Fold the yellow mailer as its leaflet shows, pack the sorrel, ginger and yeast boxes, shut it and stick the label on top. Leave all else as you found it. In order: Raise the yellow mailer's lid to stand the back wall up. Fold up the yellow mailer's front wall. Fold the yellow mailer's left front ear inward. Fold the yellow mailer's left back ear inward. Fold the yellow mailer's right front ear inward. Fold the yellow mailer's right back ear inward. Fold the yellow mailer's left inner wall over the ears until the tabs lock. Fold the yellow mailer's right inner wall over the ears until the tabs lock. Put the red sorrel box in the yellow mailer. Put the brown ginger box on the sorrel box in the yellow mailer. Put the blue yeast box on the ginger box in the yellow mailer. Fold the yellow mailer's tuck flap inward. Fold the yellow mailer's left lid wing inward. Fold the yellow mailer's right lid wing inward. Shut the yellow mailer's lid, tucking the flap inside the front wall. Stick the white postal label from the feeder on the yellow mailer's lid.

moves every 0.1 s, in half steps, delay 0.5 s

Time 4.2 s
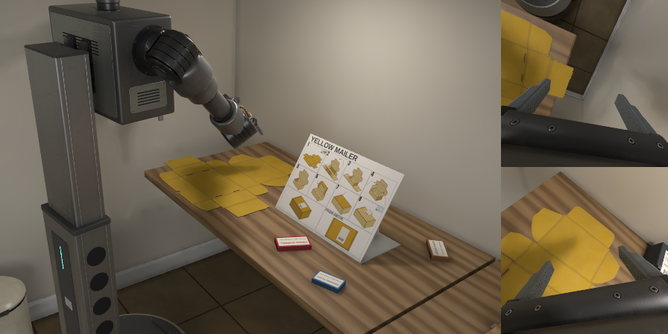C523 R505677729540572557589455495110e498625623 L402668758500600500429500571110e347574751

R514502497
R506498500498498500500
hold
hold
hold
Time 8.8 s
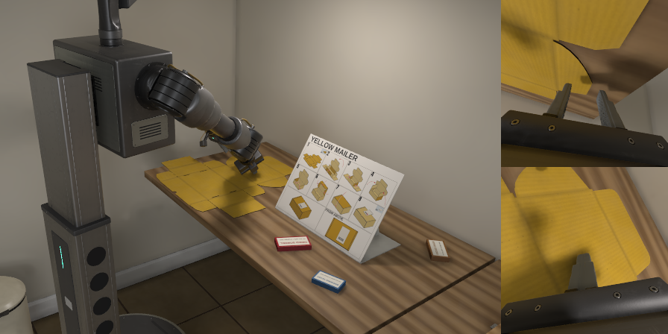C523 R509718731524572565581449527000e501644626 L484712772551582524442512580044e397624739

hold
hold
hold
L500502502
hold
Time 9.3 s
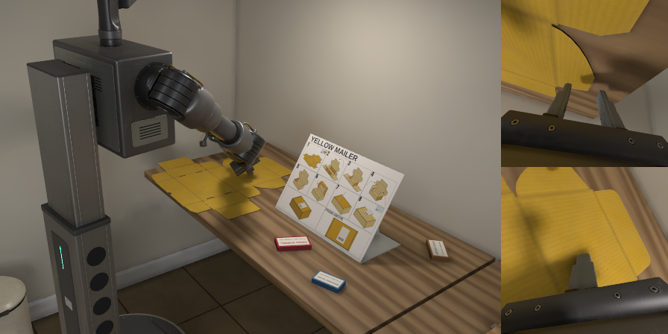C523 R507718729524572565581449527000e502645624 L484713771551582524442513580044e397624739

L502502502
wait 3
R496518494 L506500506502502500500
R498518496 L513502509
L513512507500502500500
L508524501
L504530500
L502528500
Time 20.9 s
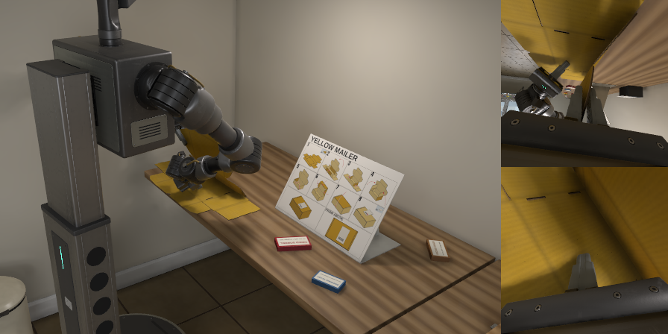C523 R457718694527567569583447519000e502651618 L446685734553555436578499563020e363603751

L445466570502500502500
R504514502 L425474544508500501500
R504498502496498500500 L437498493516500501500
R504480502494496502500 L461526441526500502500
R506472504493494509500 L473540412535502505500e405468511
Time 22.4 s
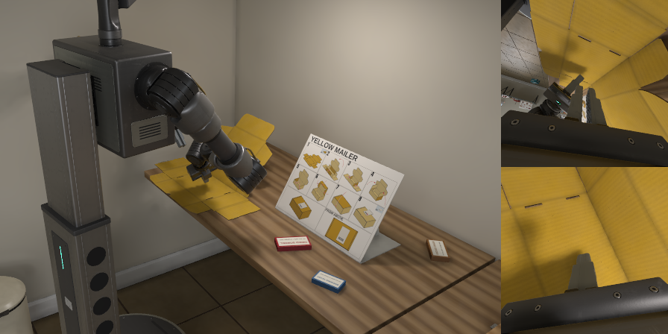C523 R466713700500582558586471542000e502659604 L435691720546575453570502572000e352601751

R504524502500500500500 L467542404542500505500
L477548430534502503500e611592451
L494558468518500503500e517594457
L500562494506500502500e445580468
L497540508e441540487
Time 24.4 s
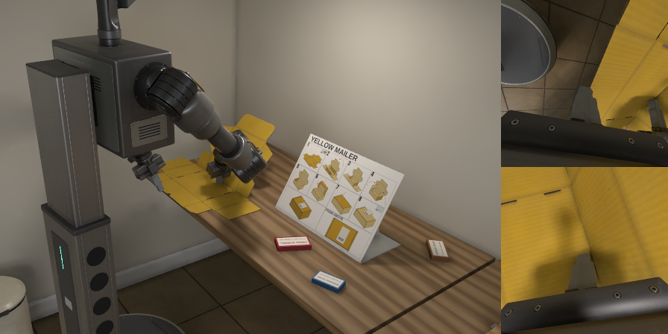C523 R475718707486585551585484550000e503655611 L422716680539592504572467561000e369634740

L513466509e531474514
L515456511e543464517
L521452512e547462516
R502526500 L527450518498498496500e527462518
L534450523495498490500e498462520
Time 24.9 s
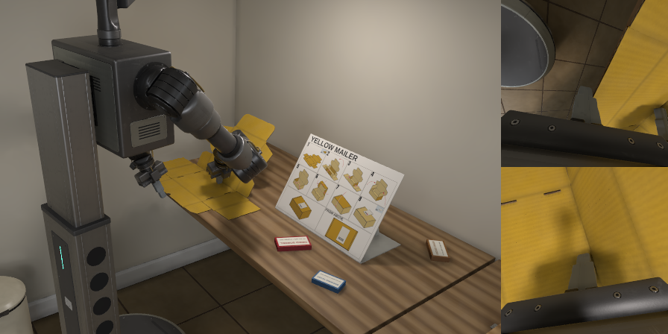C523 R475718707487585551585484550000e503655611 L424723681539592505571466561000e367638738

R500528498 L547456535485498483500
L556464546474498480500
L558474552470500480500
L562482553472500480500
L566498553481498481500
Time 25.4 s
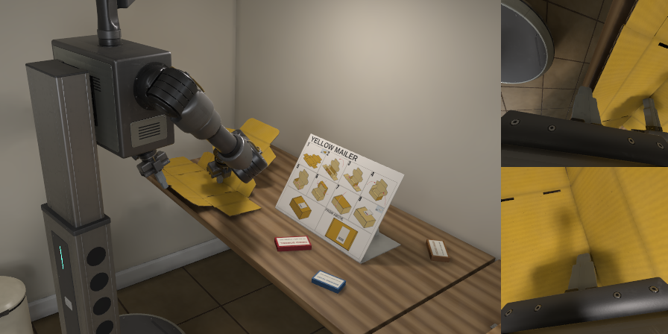C523 R476718707487585551585483550000e503655611 L427711683540592503571467562000e374629742

L566512551489496485500
L558530546495496490500e516514495
L549540540498498494500e524516494
L534540529e521518492
L520532521e513516493
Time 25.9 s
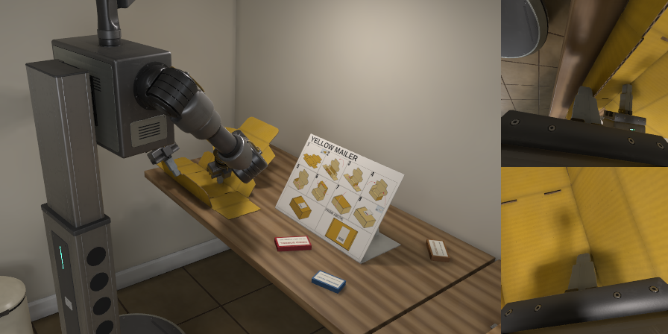C523 R476718707487585551585483550000e503655611 L441704694555582484566470569000e359623746

L513524515e510510495
hold
hold
hold
hold
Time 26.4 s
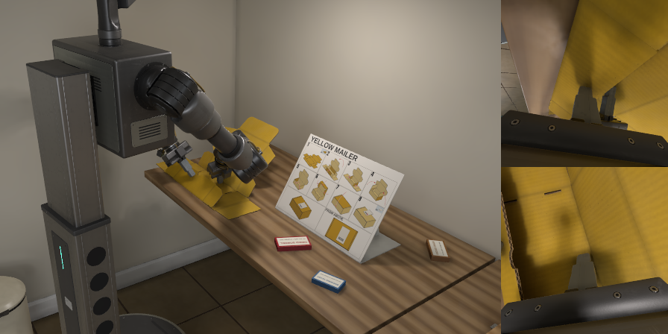C523 R476718707487585551585483550000e503655611 L451710700559578481564469570000e362626744

L503510508
L482488497506502502500
L457464485512510501500
L428466481526526500500
L415480487542542501500
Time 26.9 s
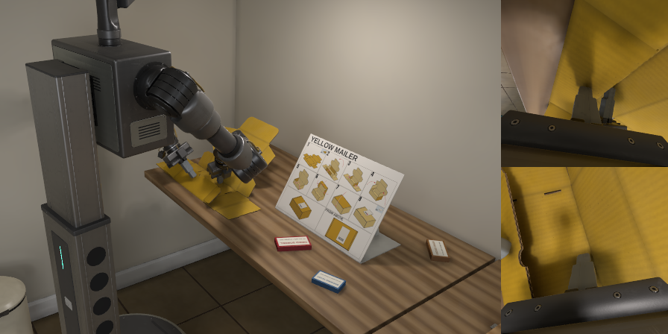C523 R476718707488585552585482550000e503655611 L451711701559578482564468570000e363627744

L410500499548552500500
L412514509546558498500e434484497
L423522520544560499500
L440524527542562499500
L454524532542562499500
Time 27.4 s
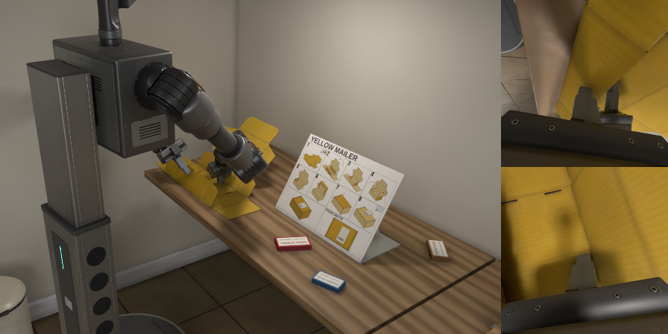C523 R476718707487585551585483550000e503655611 L441705698558580485571459557000e354622746

L462524533540564501500
L469522535538564501500
L471522542538564499500
L470522552538564497500e482482499
L474518556534560495500e480478502
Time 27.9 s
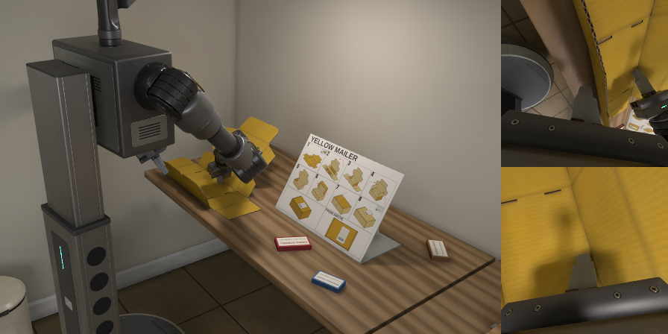C523 R476718707487585551585483550000e503655611 L420709702552585491584447489000e340619744

L485512539522540496500e486488499
Le494494500
L500502504
hold
hold
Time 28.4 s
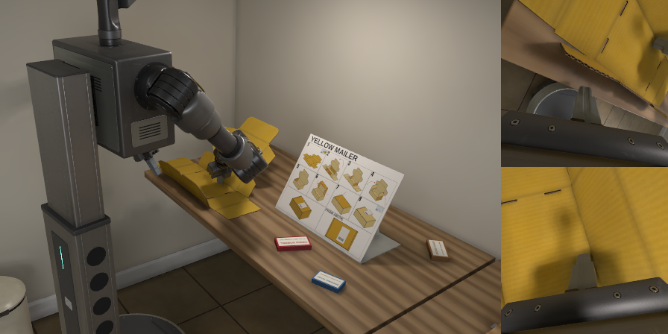C523 R476718707487585551585483550000e503655611 L412714712548587492560460431000e335615744

hold
hold
L502502502
hold
hold
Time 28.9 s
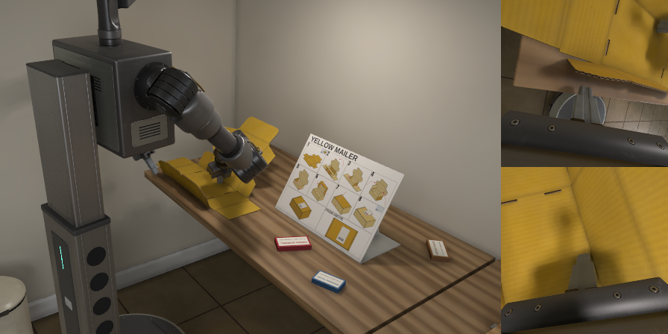C523 R476718707487585551585483550000e503655611 L411714714548587492555462425000e334614744

L512500529498502502500
L524494554496504506500
L539486559493506509500
L546482547491508513500
L554478530489508517500
L563478513487508519500
L568484493487508519500
L569490479491508517500
L564504467497506514500e600500502
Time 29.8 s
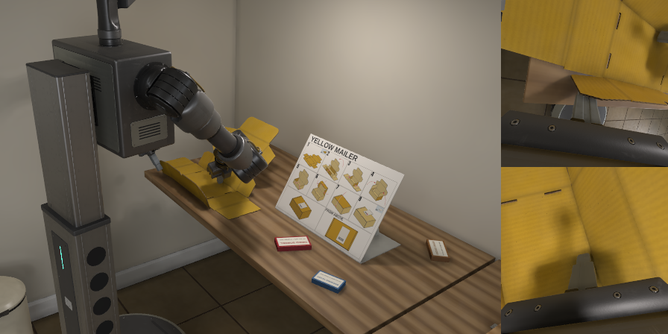C523 R476718707487585551585483550000e503655611 L416712723545589487554462425000e341610747

L555516460501504512500
L540530451505502512500
L528536446509500509500
L510532449508500505500
L495522460
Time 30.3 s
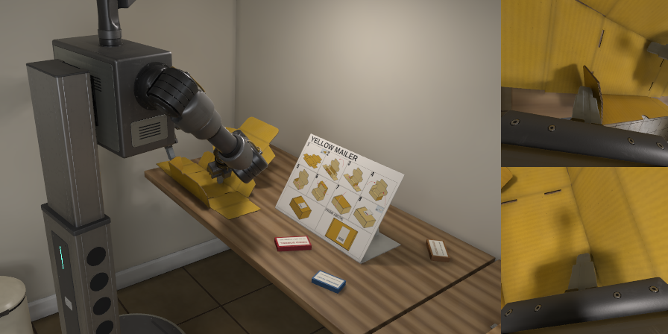C523 R476718707487585551585483550000e503655611 L433708722528593477554465424000e364608750

L492512479
hold
L500502500
hold
hold
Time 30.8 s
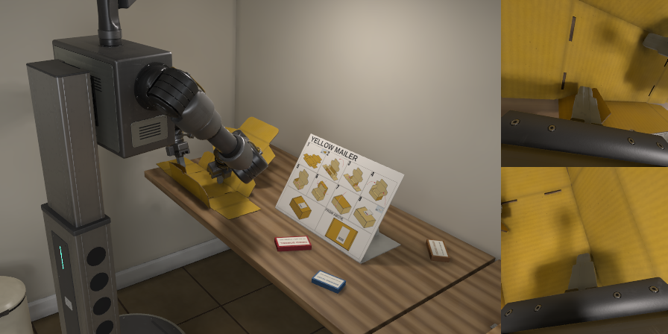C523 R476718707487585551585483550000e503655611 L439714710522596482556472422000e378614748

hold
hold
L503500510
L509490541492500495500
L516476577485498489500
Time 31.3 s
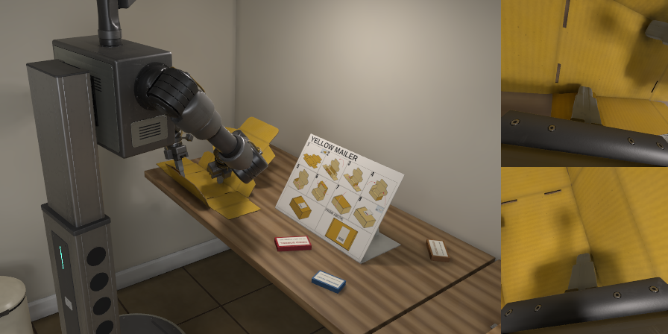C523 R476718707487585551585483550000e503655611 L438715708522596482556472422000e378614748

L510470604485496481500
L501474614490494477500
L497484621496492474500
L508494624500490472500e454496502
L523508621500490476500
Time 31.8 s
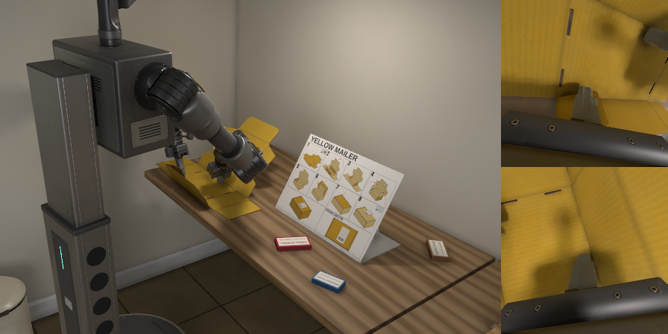C523 R476718707487585551585483550000e503655611 L440712718527593476555465424000e374612749

L541520611498492480500
L558532598497494484500
L569540585495494486500
L580532552485498487500
L588518517475500486500
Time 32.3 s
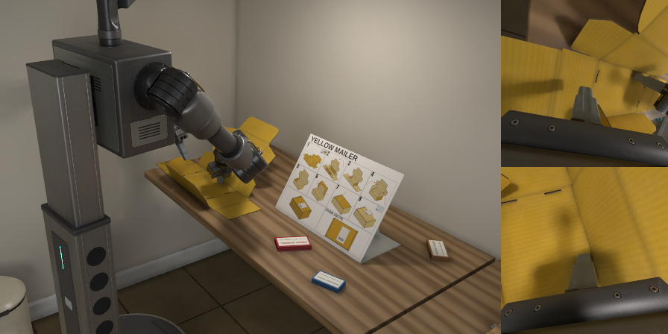C523 R476718707487585551585483550000e503655611 L441709745547585476551452429000e361610750

L579508478471504484500
L561508457473504486500
L534506467481502491500
L513504487
hold
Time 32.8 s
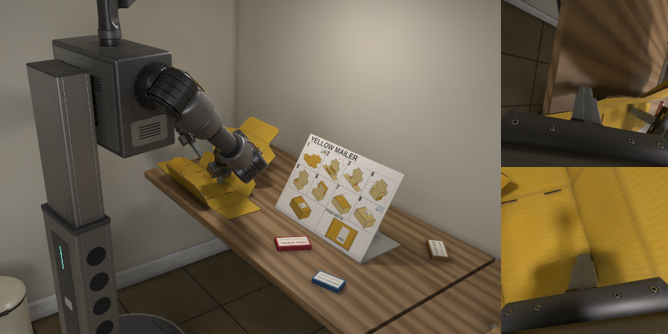C523 R476718707487585551585483550000e503655611 L458715762558575468546438436000e382623744

hold
hold
hold
L478490500504502506500
L451476492511504513500
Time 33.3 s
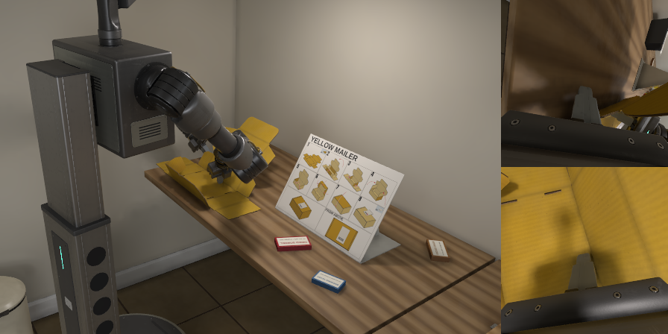C523 R476718707487585551585483550000e503655611 L466716756562566458540427445000e391629738

L442464482522504520500
L452464470532502526500
L469468458542498525500
L482474449548494520500
L495484440543494517500e501462510
L505492435535496515500e530478502
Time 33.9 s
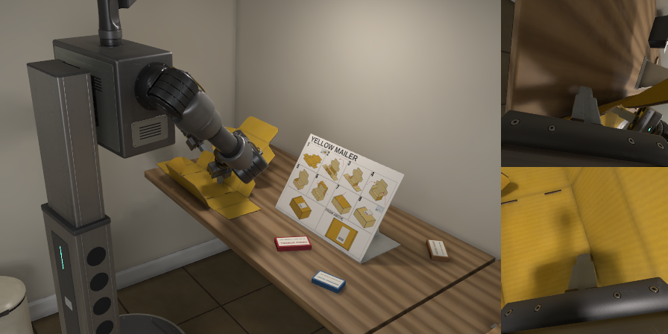C523 R476718707487585551585483550000e503655611 L460712754558572461543432440000e379620745

L517506434519500515500
L525522434505504514500
L532538441495504512500
L536548451491504511500
L540544471490502507500
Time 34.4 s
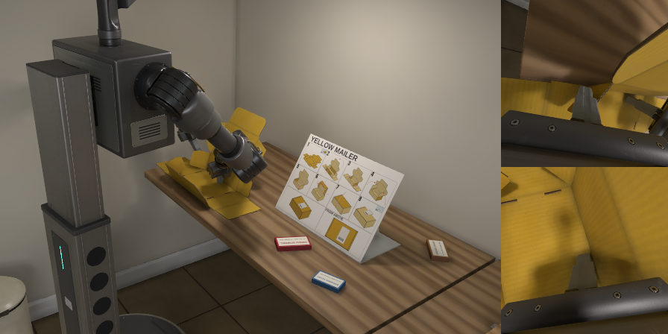C523 R476718707487585551585483550000e503655611 L453705742543590493555468423000e373607750

L539534489
L526520500
L510510501498502500500
hold
hold
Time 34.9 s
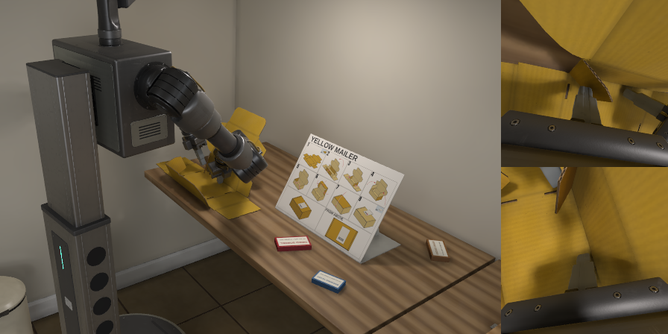C523 R476718707487585551585483550000e503655611 L460712727534594495557475421000e388613746

L502502504
hold
hold
hold
hold
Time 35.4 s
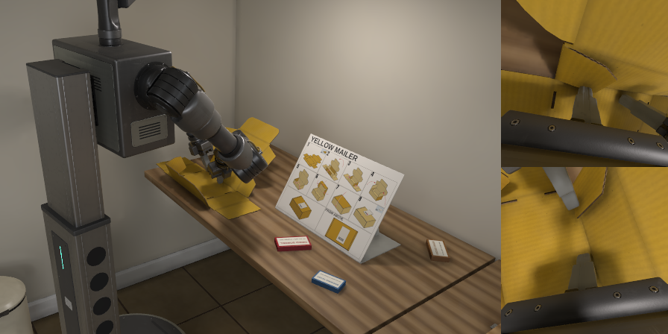C523 R476718707487585551585483550000e503655611 L464715726533594493556474421000e391615744

hold
L471482486
R500518494 L444462470
R507480483496496496500 L442460454
R512436469497488490500 L461476443500498498500e479486510
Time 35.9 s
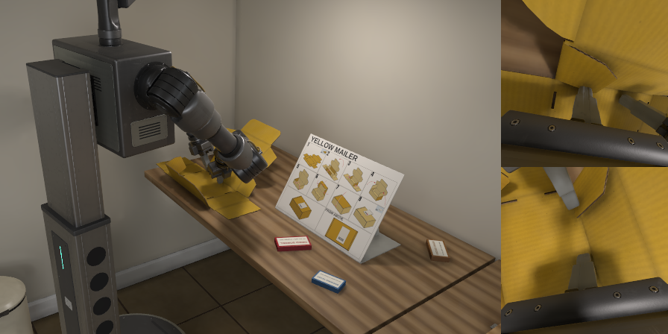C523 R476718707487585551585483550000e503655611 L464715726533594493556474421000e391615744

R506406449500470478500 L501498436504498496500e516508495
R492408424501452466500 L531518437506498496500
R475422406501442458500e552454494 L540534447504498496500
R458434395501438456500e559430510 L533544457
R448458394501438456500e554418526 L516548477
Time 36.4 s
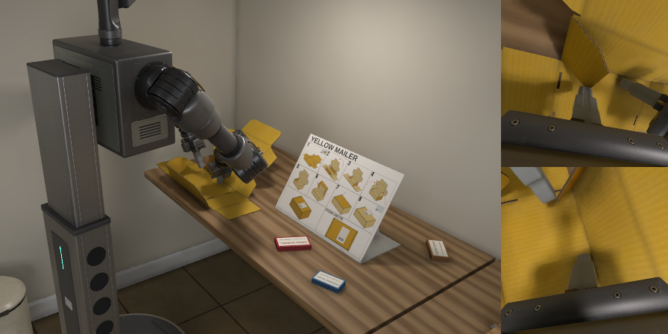C523 R476715705487586550584483552000e506654610 L454708720534594493556474422000e383611748

R443482390499438458500e537416541 L505548492
R435500385499440458500e508414572 L500532500
R429510385499440458500e470412609
R442520400499438458500e432416628
R460526421499440458500e402428630
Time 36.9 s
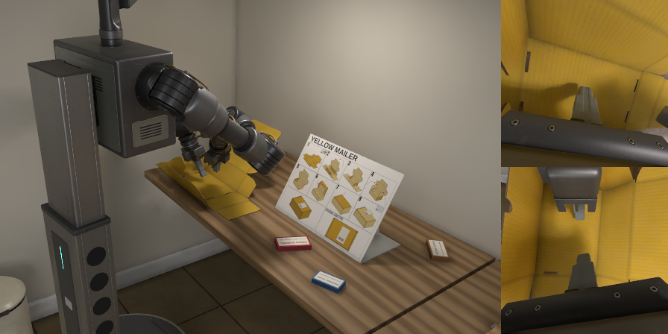C523 R471695684494588547545460580000e520640610 L461715706537593496557474422000e392620742

R484540449499450466500e427470574
R504554472500462474500e482528499
R515572487499472482500e533564437
R516580495499476484500e552570416
R516570503501480488500
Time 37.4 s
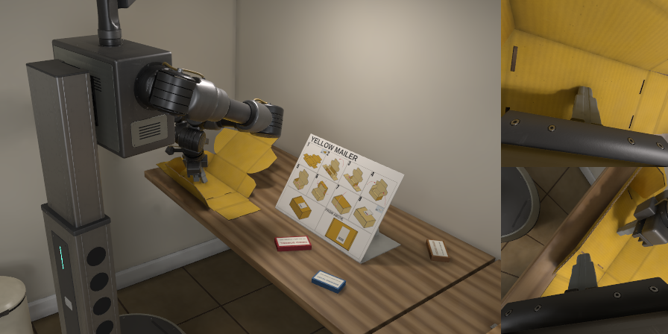C523 R455697656503588547476455586000e510620635 L461718706537593496557474422000e392621741

R508540503502488494500
R502512504500496498500
hold
hold
R528494496498498504500e538476475
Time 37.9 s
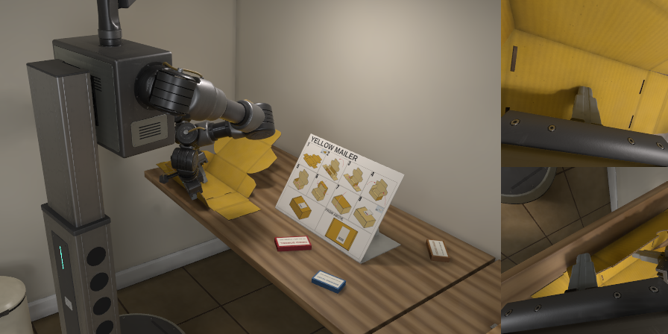C523 R456712652507588548449462577000e515631625 L461718706537593496557474422000e392621741

R554488496495496508500e570464440
R563478509493496513500e575452436
R550472528491494515500
R536470547489492517500
R521474559487490517500
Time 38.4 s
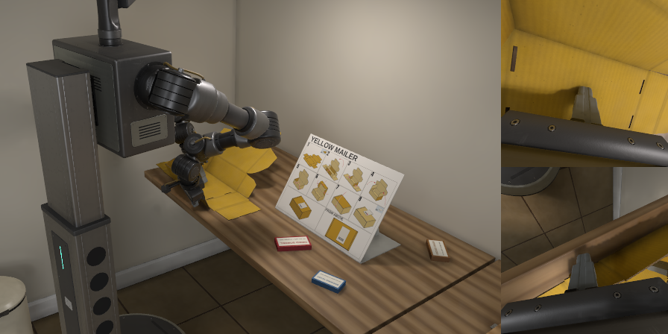C523 R457715652507587548445463575000e518630622 L461718706537593496557474422000e392621741

R507480566487492515500
R497488568487494513500
R487502565488496507500
R477514562490498501500
R466528553490498497500
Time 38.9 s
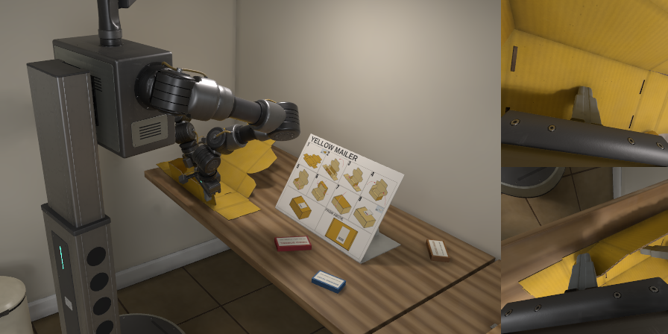C523 R469709658494591541446463575000e531617614 L461718706537593496557474422000e392621741

R459536541490500495500e437514563
R458532525492500495500
R463522511
R478512502
hold
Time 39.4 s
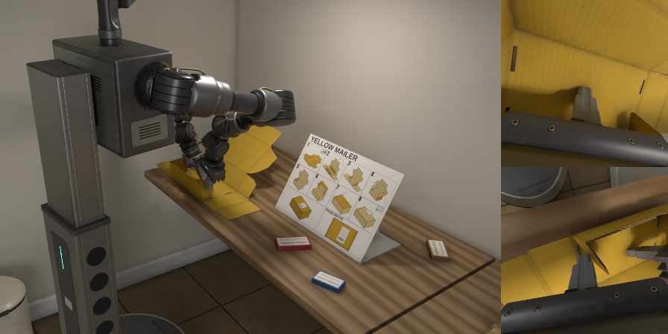C523 R465710675487595530444468577000e522614627 L461718706537593496557474422000e392621741

hold
hold
hold
hold
hold
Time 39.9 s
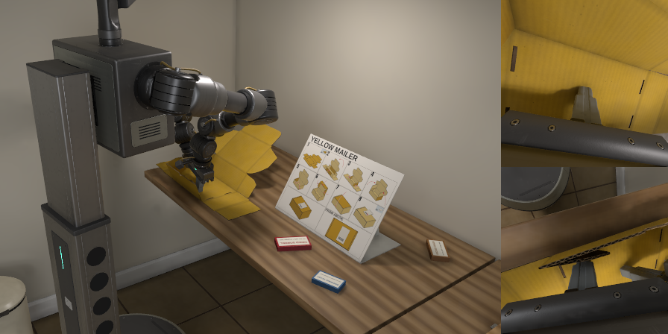C523 R458715678490596526444473578000e513617634 L461718706537593496557474422000e392621741

R508498499
R538484497508500505500
R573468490517500509500
R600466472522498500500
R609474461523496486500
R617488461524492468500e560480421
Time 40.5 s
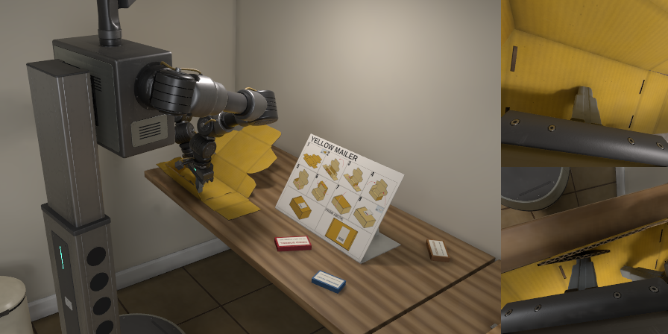C523 R458715678490596526444473578000e513617634 L461718706537593496557474422000e392621741

R624500472523488456500e545484434
R624512490519488460500e537508427
R621526507516488471500e530528419
R616536523513486481500e521528432
R603538540513484489500e508534449
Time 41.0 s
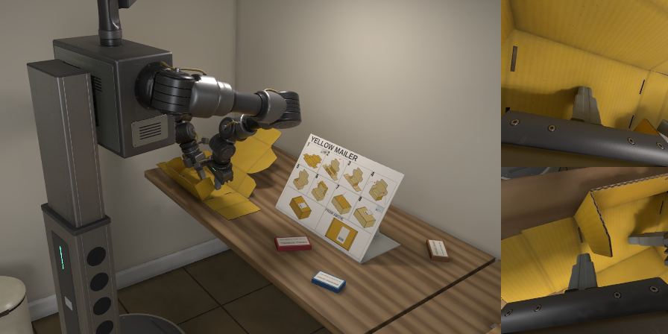C523 R482708671495590543439464570000e533612614 L461718706537593496557474422000e392621741

R575526562518490503500e498538470
R544516577521494514500
R504506580524496522500
R477504572524496524500
R473502546515496517500
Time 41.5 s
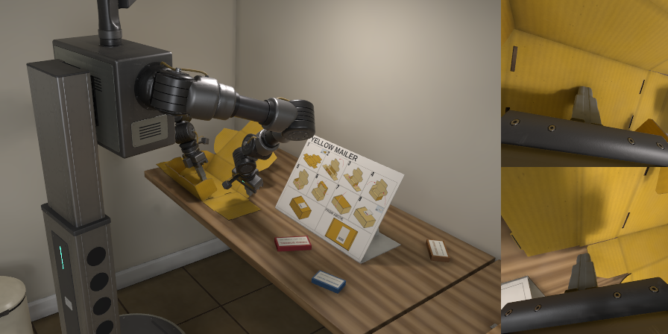C523 R511714674510582556423471557000e539617597 L461718706537593496557474422000e392621741

hold
hold
R498504502500500502500
hold
hold
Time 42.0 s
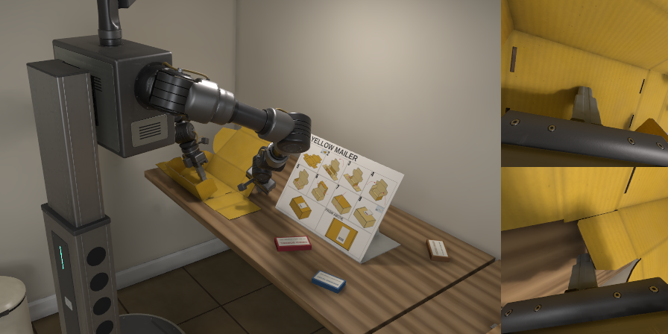C523 R514716689497572570427451547000e536625597 L461718706537593496557474422000e392621742

hold
R489496483494524521500
R477486466487542541500
R467472456481532544500
R461462461478508530500
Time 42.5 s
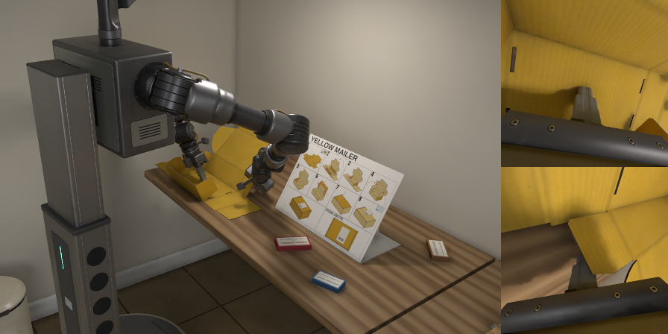C523 R513716690495571570427450546000e536625597 L461718706537593496557474422000e392621741

R452462478470500500500e508442546
R445466494462502475500e482436606
R441472513463504463500
R440482525469502466500
R439496537476500480500
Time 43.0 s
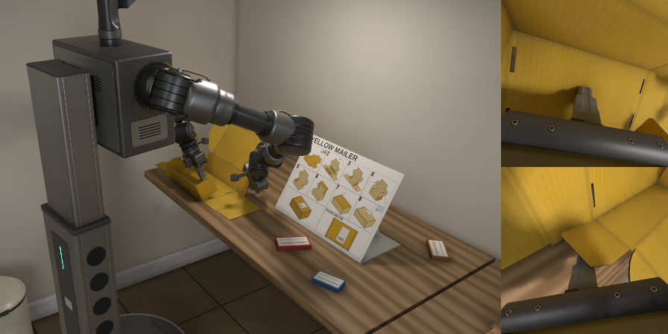C523 R507711682490577562452441565000e539622592 L461718706537593496557474422000e392621741

R439512543483498493500
R448532548488498505500
R458546551491496511500
R480544550495496510500
R497534542
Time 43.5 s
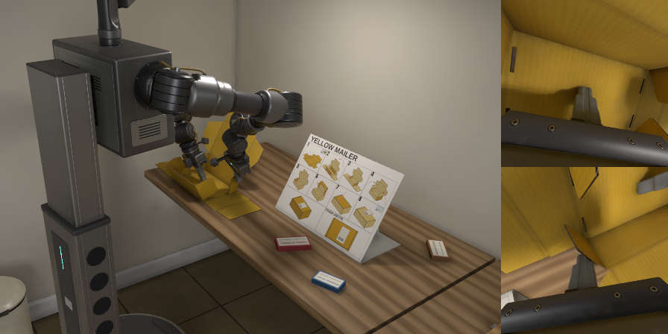C523 R492705685510591539444472578000e528612620 L461718706537593496557474422000e392621741

R506520526
hold
hold
hold
hold
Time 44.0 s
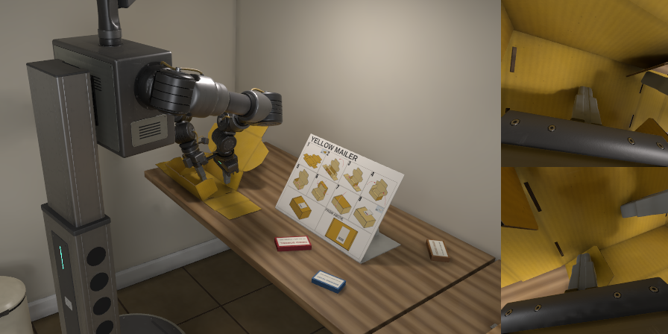C523 R484714696504594533443475578000e516618631 L461718706537593496557474422000e392621741

R502504502
R504506502
hold
hold
hold
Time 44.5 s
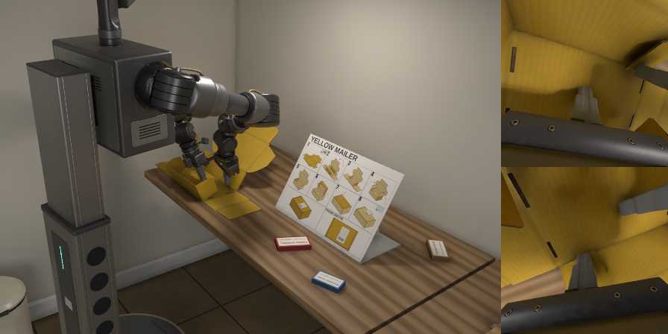C523 R484715697504594534443474578000e516619631 L461718706537593496557474422000e392621741

hold
R485480481498504502500
R469458458498512504500e516476497
R472434450495532508500
R485420455491554515540 L500506500
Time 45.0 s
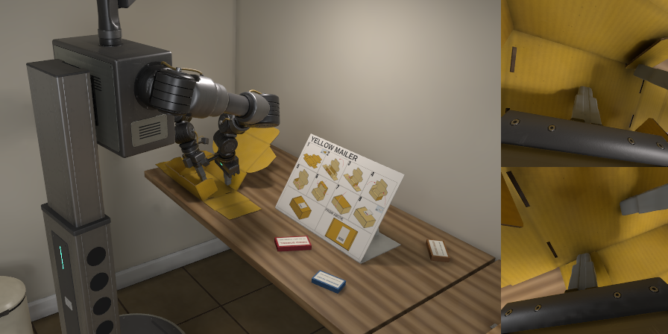C523 R485715697504594534443474578000e515619631 L461718706537593496557474422000e392621741

R487430467489566517500 L498462500
R486452473489570519500e493478515 L494410504
R482470477489570519500e488472521 L480388526
R482474479487570519540e488464523 L456404548500502502500
R489484483487568517540e491466519 L436450575498502504500
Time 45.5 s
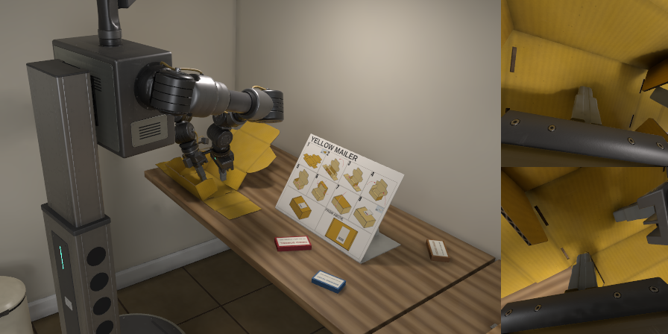C523 R480703688505595530462474589000e519613630 L461718706537593496557474422000e392621741

R499492486487568517540e497474510 L423492598494502506500
R507496487489570517540e506488498 L420516608495502508500
R513496485489570519527e513484491 L420518608495502508500
R517498481489568519500e519490485 L420516602495502508500
R519498483491564517500 L420516602497502508500
